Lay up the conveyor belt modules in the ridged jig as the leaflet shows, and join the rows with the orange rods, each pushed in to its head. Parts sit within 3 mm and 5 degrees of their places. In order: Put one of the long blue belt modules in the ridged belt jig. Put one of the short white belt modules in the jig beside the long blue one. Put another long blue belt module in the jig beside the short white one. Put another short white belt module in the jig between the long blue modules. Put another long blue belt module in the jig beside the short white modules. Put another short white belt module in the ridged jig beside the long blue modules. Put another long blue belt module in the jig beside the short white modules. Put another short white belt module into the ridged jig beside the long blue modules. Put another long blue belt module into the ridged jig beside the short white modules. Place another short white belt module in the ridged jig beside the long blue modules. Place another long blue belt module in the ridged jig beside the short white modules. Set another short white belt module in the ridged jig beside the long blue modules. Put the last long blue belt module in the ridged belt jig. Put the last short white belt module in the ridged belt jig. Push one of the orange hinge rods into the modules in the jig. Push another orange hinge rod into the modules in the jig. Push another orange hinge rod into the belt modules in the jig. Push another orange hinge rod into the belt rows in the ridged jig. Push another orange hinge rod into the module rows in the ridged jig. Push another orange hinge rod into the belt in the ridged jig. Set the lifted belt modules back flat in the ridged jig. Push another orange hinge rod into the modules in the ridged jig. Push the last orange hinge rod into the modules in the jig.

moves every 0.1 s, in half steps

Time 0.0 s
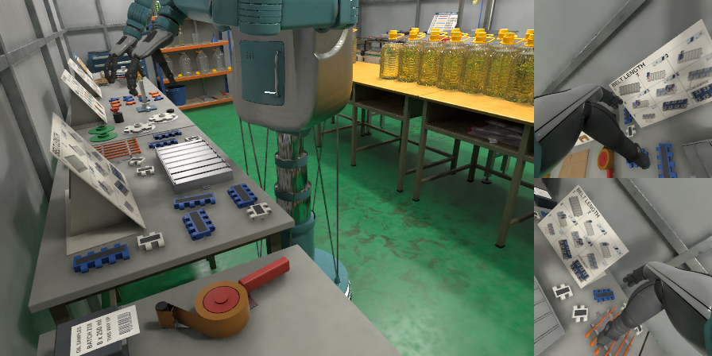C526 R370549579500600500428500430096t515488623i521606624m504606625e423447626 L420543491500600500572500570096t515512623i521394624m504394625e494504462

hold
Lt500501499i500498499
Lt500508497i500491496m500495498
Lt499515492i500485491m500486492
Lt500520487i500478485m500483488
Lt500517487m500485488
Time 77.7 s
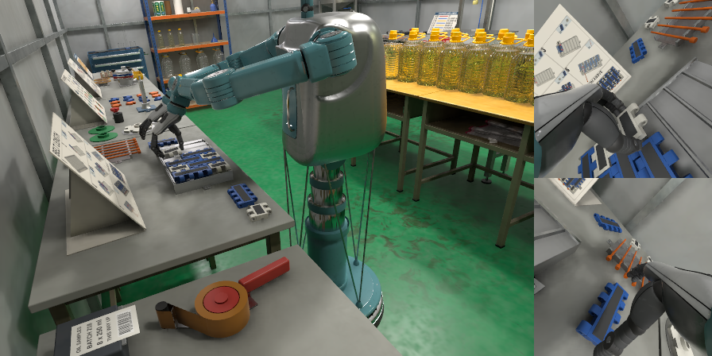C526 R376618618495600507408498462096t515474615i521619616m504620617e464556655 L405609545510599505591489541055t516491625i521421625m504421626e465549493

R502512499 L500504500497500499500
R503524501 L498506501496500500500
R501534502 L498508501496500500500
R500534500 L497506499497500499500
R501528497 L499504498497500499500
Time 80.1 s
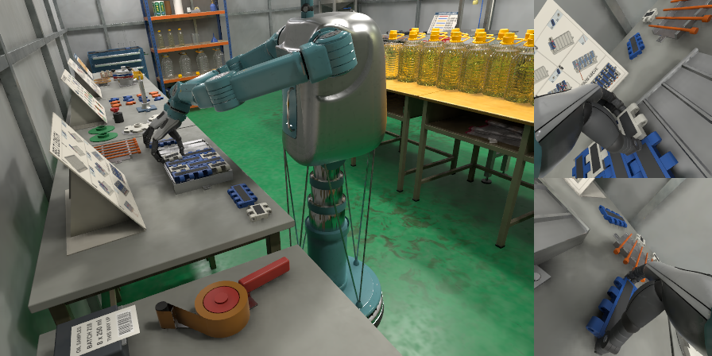C526 R376626618495600507408498462096t515480619i521612621m504611622e464559653 L405614545511599502591489541055t515491625i521421625m504421626e466551496

hold
hold
Li500505500m500503499
Lt500496500i500502500m500501500
Lt501500500i500499500m500500501
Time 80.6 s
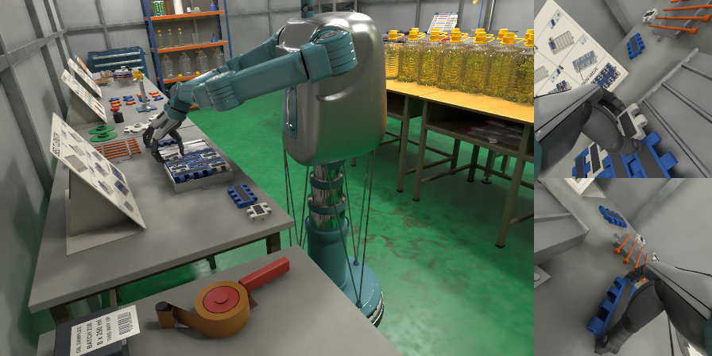C526 R376626618495600507408498462096t515480619i521612621m504611622e464559653 L405614545511599502591489541055t515491624i521421625m504421626e466551496

Lt500501500i500499500m500499500
Lt500502500i500498500m500498500
Lt500502500i500498500m500497500
Lt500504500i500496500m500496500
Lt500506500i500491500m500490500
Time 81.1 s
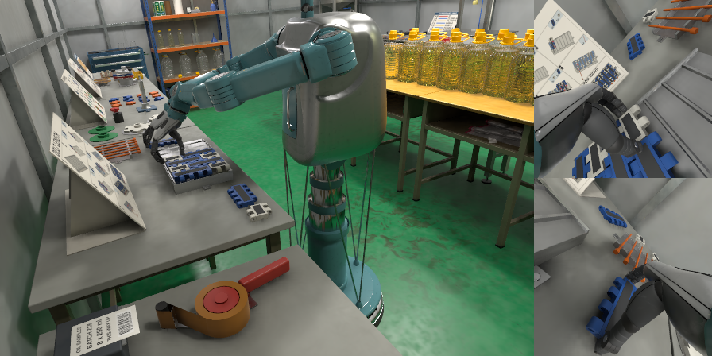C526 R376626618495600507408498462096t515480619i521612621m504611622e464559653 L405614545511599502591489541062t515494624i521418625m504418626e466551496

Lt500503500m500492499
Lt500501500
Lt500499500
Rt499505501m501497501 L500492500
L500482500t500499500
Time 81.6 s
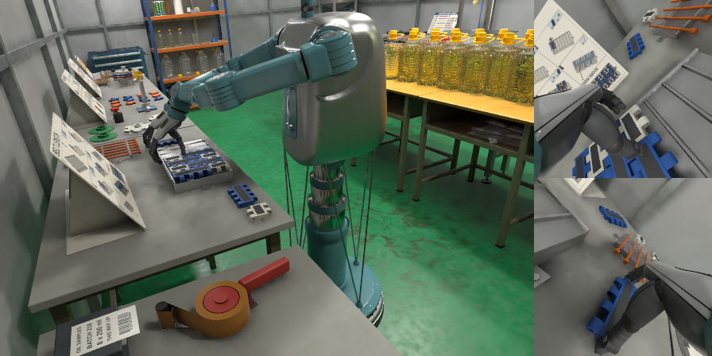C526 R376626618495600507408498462096t515480619i521612621m504611622e464559653 L405613545511599502591489541072t515497624i521410625m504410625e466551496

L500474500
L500474500
L500480500
L500488500
L500494500
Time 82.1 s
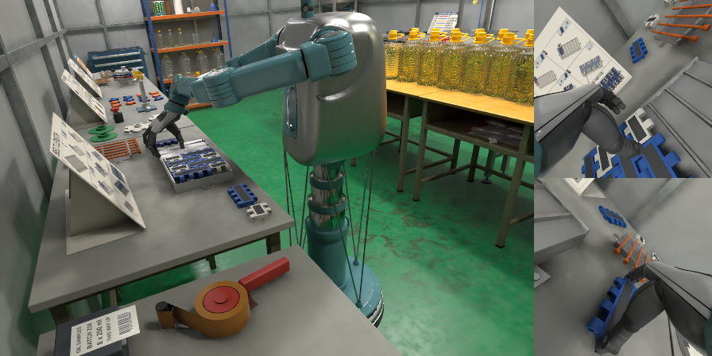C526 R376626618494600507408497462096t515481619i522612621m504611622e464559653 L405607545511599502591489541072t515497624i521410625m504410625e466548495

hold
hold
R500486500 L509500490t500501500i500499500m500499500
R501470497 L521500478500502500500t500506500i500493500m500493500
R504444489 L536500458500506500500t500512500i500487500m500488500
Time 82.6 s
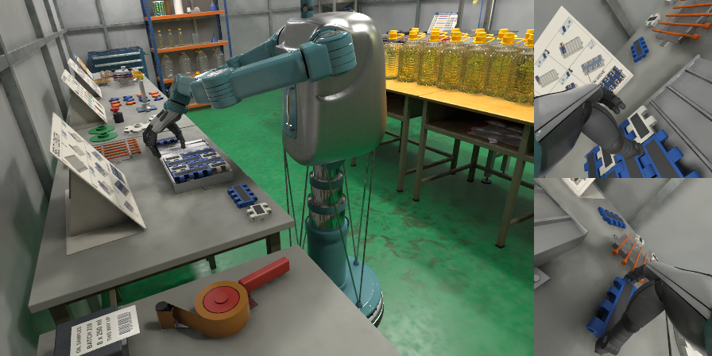C526 R376623618495600507408498462096t515481619i522612621m505611623e465558654 L407607543511599502591489540075t515498624i521408626m504408625e465549491

R513428475 L549500446500514500500t500513499i500490500m500487500
R528436444500498500500 L555500437500524500500i500492499m500491500e512496397
R543456418 L557500436501532502500
R552474403500498500500 L557500436501536502500
R553484401t500504501i499491503m499496501 L556500438500538500500
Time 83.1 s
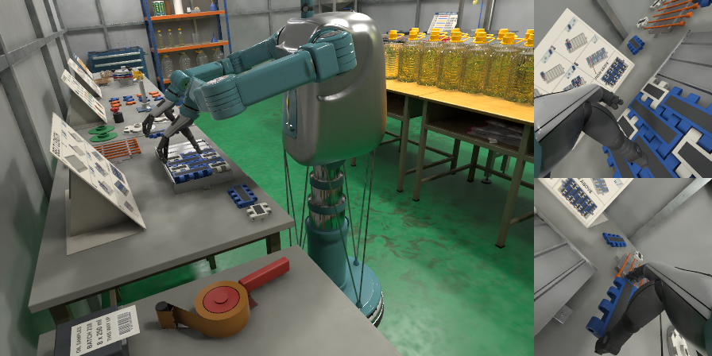C526 R385610602494600507408497461096t515481619i522612621m505611623e465555655 L421607527509600500598491519096t515511623i521395625m504395625e470549464

R553490401499498498500 L555500441498538501500
R554492403e480510469 L555500441500538500500
R555492400500498500500e477510462 L554498439500536500500
R553490401500496500500 L554498439501536502500
R550492409 L555500441501536502500e566482421
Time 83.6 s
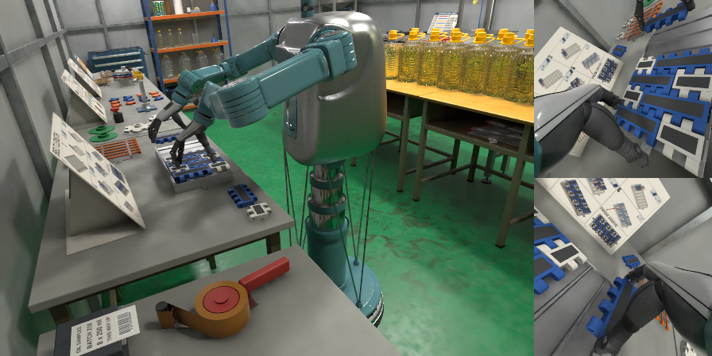C526 R399607575494600507409497459096t515480618i521611622m504610623e460559646 L435606510506600497599494484096t515511623i521395624m504395625e483546440

R544496420 L555500441502538499500e572478425
R537500434 L552498440502538499500e577478432
R528506449 L554500439503536501500e584480437
R517514469 L554500439503536501500
R509518485 L552500440501536502500
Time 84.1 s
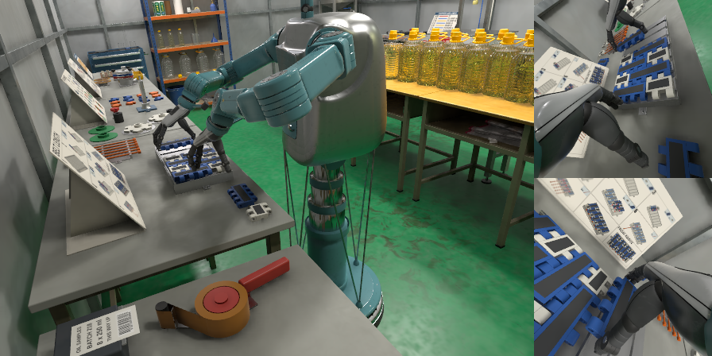C526 R408608559494600507409498459096t516480618i521611622m504610623e456563636 L450606494503600497587496451096t515511623i521395624m504395625e505541422

R503514497 L554500439500536500500
L554500439502538499500
R499502498 L554500439502538499500
L552500440503536501500
R500500500 L552500440502536499500
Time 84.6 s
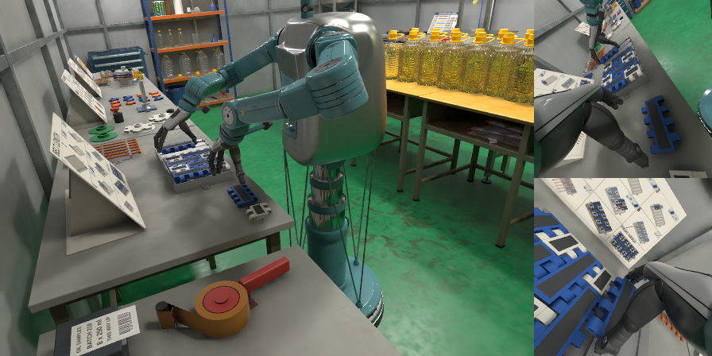C526 R408610559494600507409498459096t516480618i521611622m504610623e456565635 L464606478501600498566498425096t515511623i521395624m504395625e529536414

L553500437502538499500
Rt498505502m501497501 L553502437502538499500
L554504439502538499500
L553510442502532499500
L550518444500526500500
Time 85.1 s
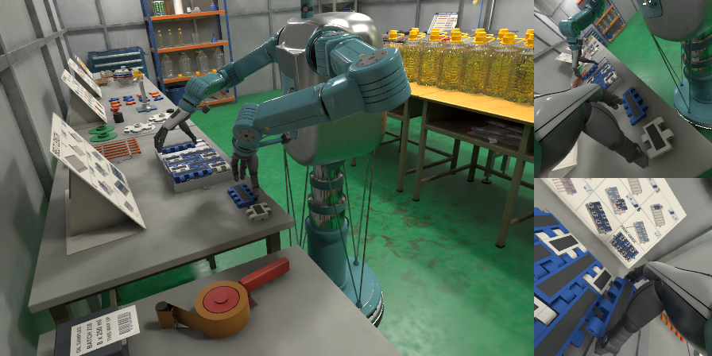C526 R408610559494600507409498459096t515480619i521611622m504611623e456565636 L477607464500600500541500409096t515511623i521395624m504395625e547535413

L536530458500516500500
L521538478499508498500
L509534490
L503526497
L500514500
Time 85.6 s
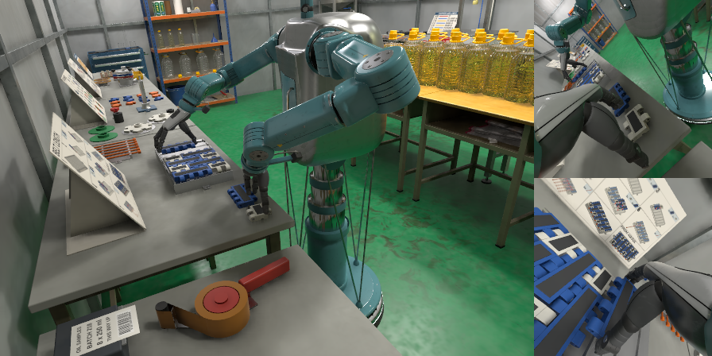C526 R408610559494600507409498459096t515480619i521611622m504611623e456565636 L484615456500600500532500405096t515511623i521395624m504395625e549535414

L500506500
L500502500
L500502500
hold
hold
Rt500505501m500497500
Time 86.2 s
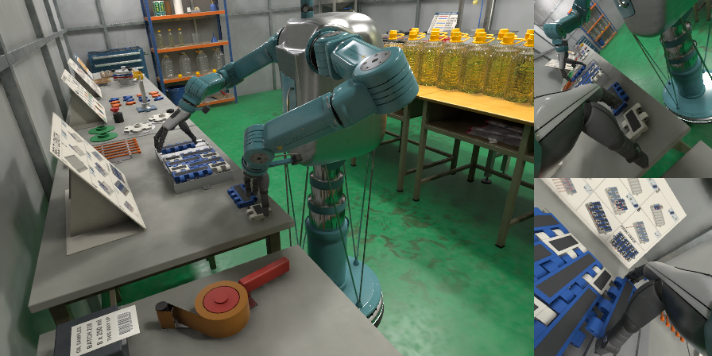C526 R408610559494600507409498459096t515480619i521611622m504611623e456565636 L484616456500600500532500405096t515511623i521395624m504395625e549535414

hold
L500502500
R500502500501500502500 L501512502
R498506501 L502524504
R500508500503500501500 L502532504
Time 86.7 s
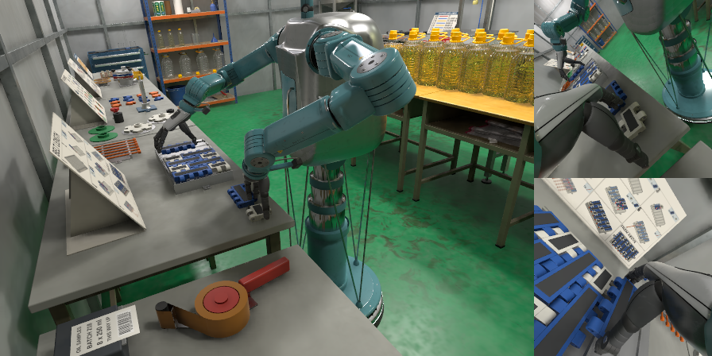C526 R408611559493600507409497459096t515480619i521612621m504611623e456565635 L484620456500600500532500405096t515511623i521395624m504395625e547536413

R500506500 L501532502
L500526500501500502500
L500518500
hold
hold
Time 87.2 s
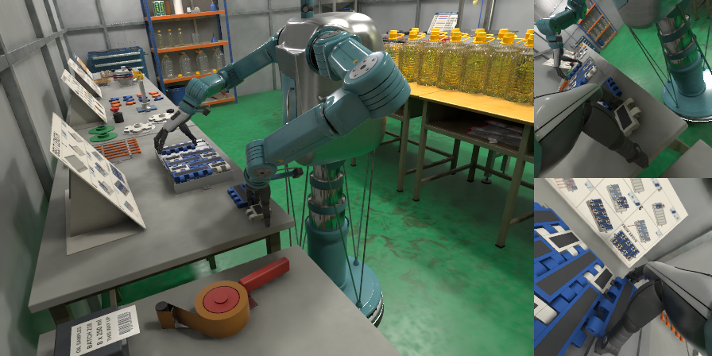C526 R408612559493599508409497459096t515480619i521612621m504611623e456565635 L484624457500600500532500405096t515511623i521395624m504395625e544537413

hold
R500500500 Lt500497501i500503501m500505500
R501502502501498502500
R501506502 Lm500505500
R502508499500500500500 Lt500495500i500505500m500505500
R502510499 Li500505500m500505500
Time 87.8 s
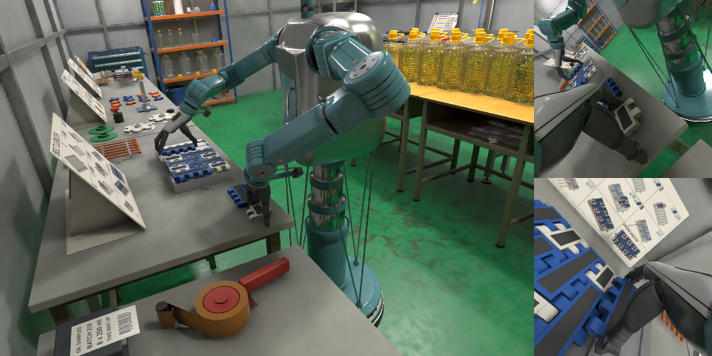C526 R408613559493599508409497458096t515480619i521612621m504611623e456566635 L484624457500600500532500405090t515506625i521401626m504402625e545537413

R500510500 Lt500496500i500504500m500505500
R500508500 Lt500496500i500504500m500505500
R500508500 Lt500495500i500505500m500505500
R500508500 Lt500495500m500505500
R500510500 Lt500495500i500504500m500505500
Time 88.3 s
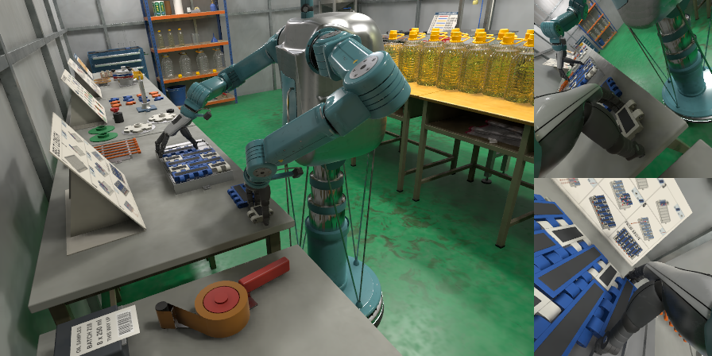C526 R408616559493599508409497458096t515480619i521612621m504611623e457567635 L484624457500600500532500405076t515499624i521408626m504409625e545537413

Lt500495500i500504500m500505500
R500502500 Lt500495500i500504500m500505500
Lt500495500i500504500m500505500
Lt500495500i500504500m500505500
Lt500496500i500504500m500505500
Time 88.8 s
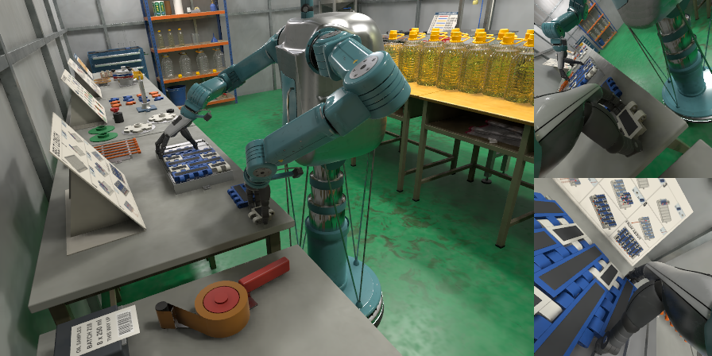C526 R408616559493599508409497458096t515480619i521612621m504611623e457567635 L484624457500600500532500405062t515492624i521414626m504416625e545537413

Lt500496500i500504500m500505500
Lt500496500i500505500m500505500
Lt500496500i500505500m500505500
Rt499504502m499497501 Lt499500500i500500499m500501500
R500502500t500502501i500496502m500498501 Lt500495500i500501500
Rt500501500i500501500m501500500 Lt500491500i500504500m500502500
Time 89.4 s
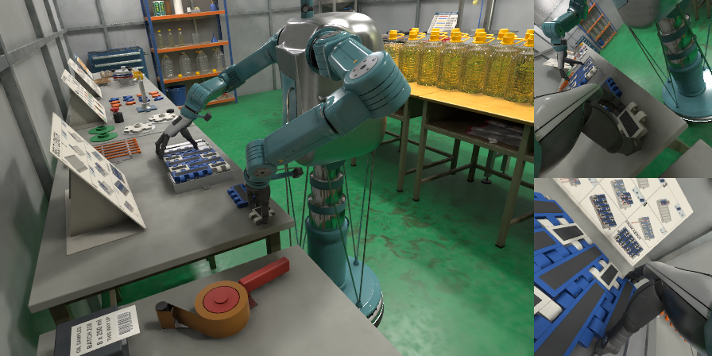C526 R408616559493599508409497458096t515479619i521612621m504611623e457567635 L484624457500600500532500405057t515490624i521417625m504419626e545537413

Rt500500499i500501499m500501499 Lt501489499i500505500m500503499
R500500500t499498499i500501499m500502498 Li500506500m500504499
Rt503497499i500503498m500502498 Li500506500m500505499
Rt501497498i500507496m500504498
Rt499495496i500512492m500507496
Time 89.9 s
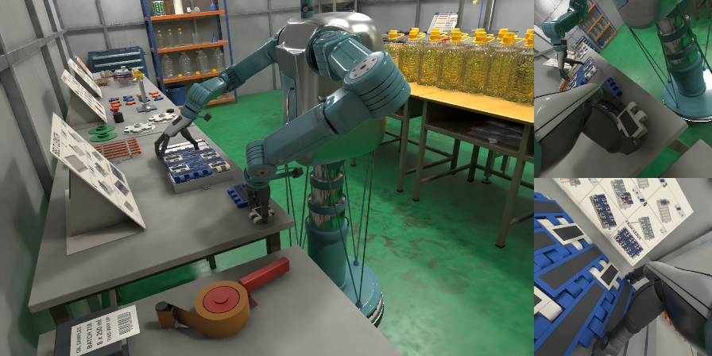C526 R408616559493599508409497458096t517476617i521614620m504615620e457567635 L484624457500600500532500405055t515489624i521418626m504420625e545537413

Rt497496497i500512491
Rt499499499i500508494
Ri500502497
Ri500496501
hold
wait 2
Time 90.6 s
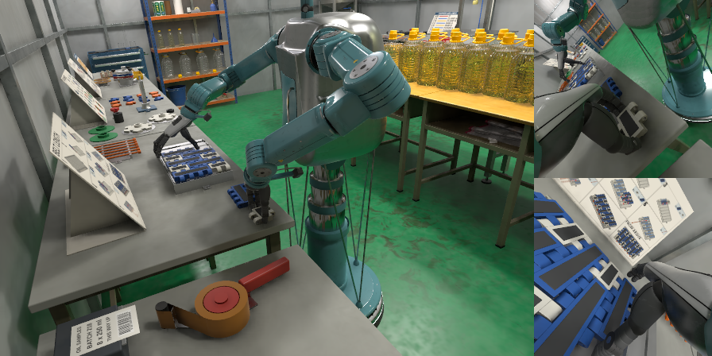C526 R408616559493599508409497458096t515475615i521619615m504620617e457567635 L484624457500600500532500405055t515489624i521418626m504420625e545537413

R501486502 L500488500
R501472506 L499472503502498499500
R501456523 L490456517502496499500
R506444543497502499500e504464544 L478450534502492499500
R506434565497504497500 L463456560503486501500
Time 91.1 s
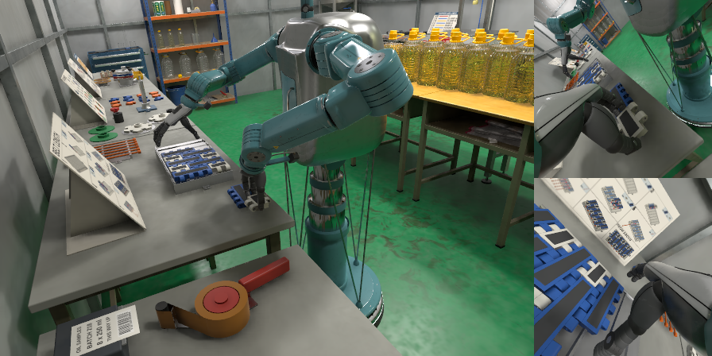C526 R408608564493599508409497459096t515475615i521619615m504620617e457563640 L482616460500600501535501406055t515489624i521418626m504420625e546536413

R508432577496504495500 L452466580503480503500
R509432581496504495500 L446476587505476502500e440504498
R510430583496504495500 L444482588505474502500e423502503
R510430583496504495500 L445484589506474504500e416502508
R510432583496504495500 L446484591506476504500
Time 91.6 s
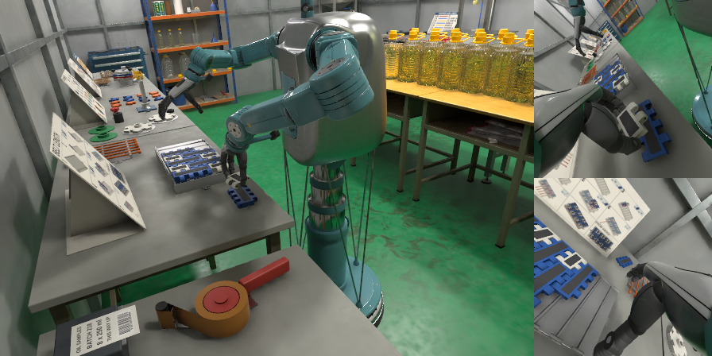C526 R411589585496600503407498462096t515475615i521619615m504620617e466550659 L468610483497600504554505416055t515489624i521418626m504420625e529537414

R510432583496504495500 L446484591506476504500
R508434579496504495500 L446484591504474505500
R507440571497504497500 L445484589504474505500
R506448565498504496500 L445484589504474505500
R505456552 L444484588504474505500
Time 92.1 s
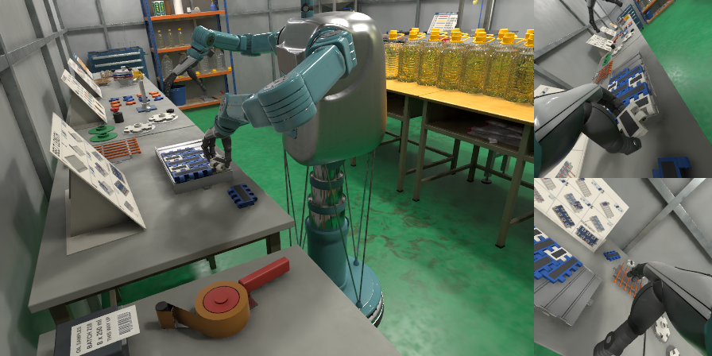C526 R414571606500600500406500466096t515475615i521619615m504620617e479540671 L452605510492599507572511432055t515489624i521418626m504420625e504544423

R505466541 L446484587504476505500e415534561
R504476529 L451486578504480505500e424524561
R502484519 L458488569502484504500
R500492511 L467490554
R501496506 L473494542501496502500
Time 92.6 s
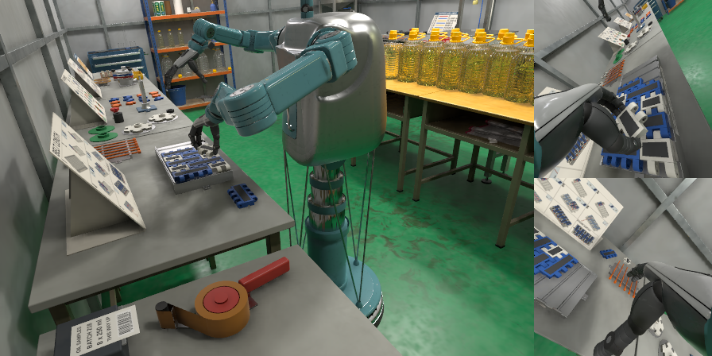C526 R415566612500600500406500466096t515475615i521619615m504620617e483537674 L440602528489599508581514442055t515489624i521418626m504420625e485550438

R501498502 L480494530
L487496521
L494498511
L497500503
L498500501
hold
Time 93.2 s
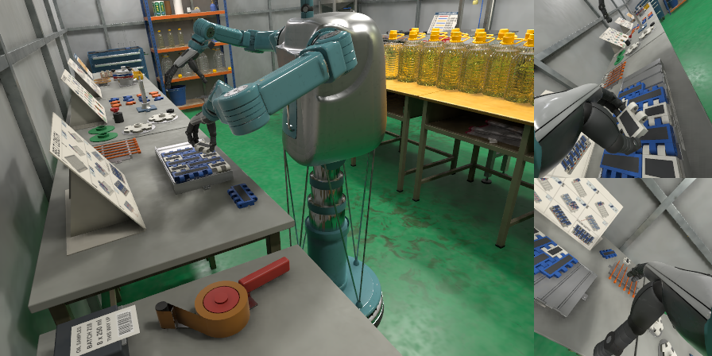C526 R415566612500600500406500466096t515475615i521619615m504620617e484536674 L438601532488599508581514443055t515489624i521418626m504420625e482551443

hold
hold
B500498502
B499493507
B498486514
B498478522
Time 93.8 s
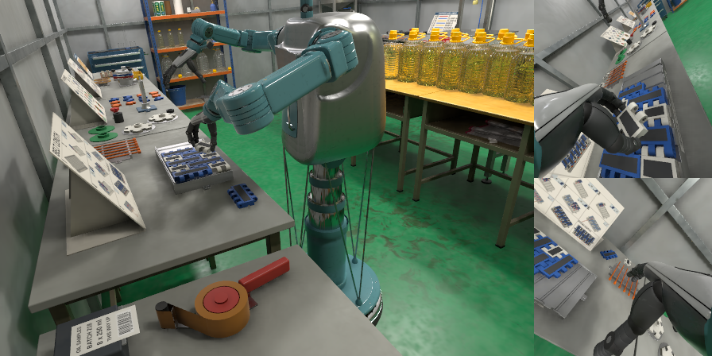C526 R413566612500600500407500463096t515475615i521619615m504620617e481537676 L438601533488599508582515445055t515489624i521418626m504420625e484551445

B498471530
B497464537
B497458544
B497452550
B496447555
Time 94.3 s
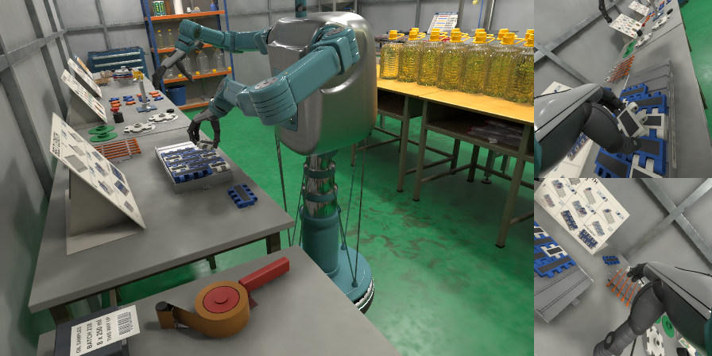C526 R401566613500600500414500448096t515475615i521619615m504620617e459537686 L439601539487599506590515460055t515489624i521418626m504420625e498551458

B496443559
B497439563
B497435567
B497433570
B496432571
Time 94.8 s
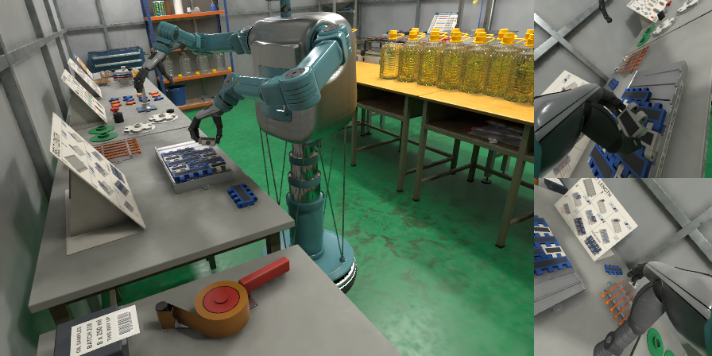C526 R383566610500600500430500428096t515475615i521619615m504620617e422537695 L439601548486599502598515484055t515489624i521418626m504420625e516551484

B496431572
L500500500 B497430572
B497430572
B497432570
B496435567
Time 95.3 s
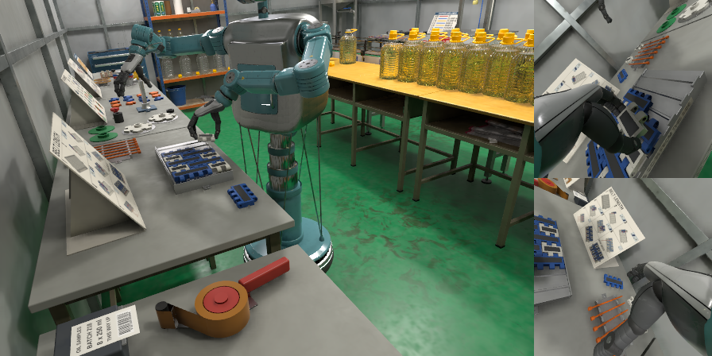C526 R367566603500600500450500413096t515475615i521619615m504620617e379537694 L436601556485599499599515509055t515489624i521418626m504420625e527551517

B496438564
B497442561
B497446556
B497451551
B497457545
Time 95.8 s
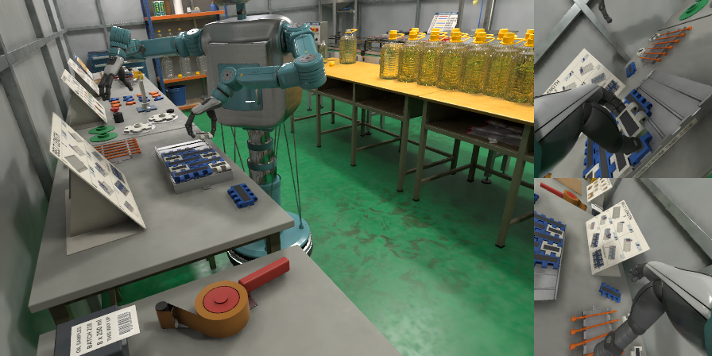C526 R353566592500600500473500404096t515475615i521619615m504620617e345537684 L432601564486599495593515533055t515489624i521418626m504420625e530551545

B497464538
B497470531
B498477524
B498484517
B499491509
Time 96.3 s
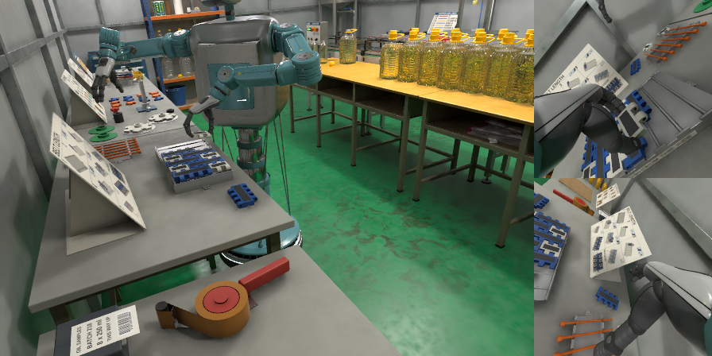C526 R348566586500600500483500402096t515475615i521619615m504620617e330537677 L429601566487599494590514542055t515489624i521418626m504420625e529551559

hold
hold
hold
hold
hold
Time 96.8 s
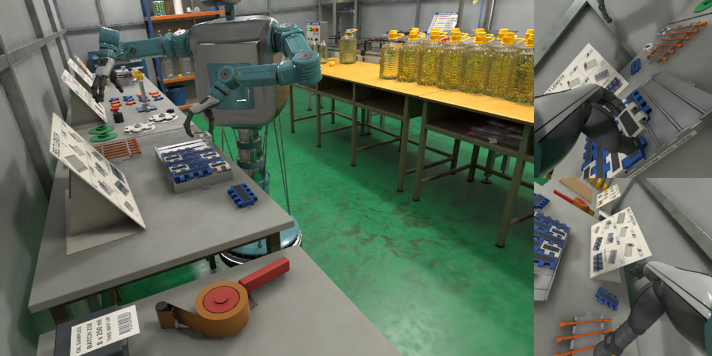C526 R348566586500600500483500402096t515475615i521619615m504620617e329537677 L429601566487599494590515542055t515489624i521418626m504420625e529551560

L498510505
L498520510
L497526512500502500500
L497528512
L498524510
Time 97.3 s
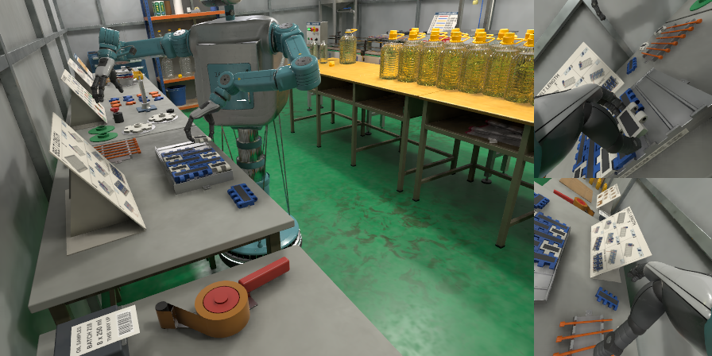C526 R348566586500600500483500402096t515475615i521619615m504620617e329537677 L429606568487599494590514541055t515489624i521418626m504420625e528555561

L499516507
L498508505
hold
hold
L500500500
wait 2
L501502497500504500500
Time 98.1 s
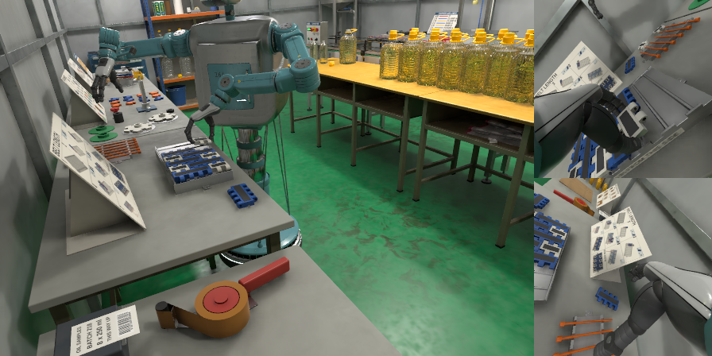C526 R348566586500600500483500402096t515475615i521619615m504620617e329537677 L428609570487599494590514541055t515489624i521418626m504420625e527557561

L503504497499512498500
L502506495499516498500
L502508495500518500500
L503510497500514500500
L503510497
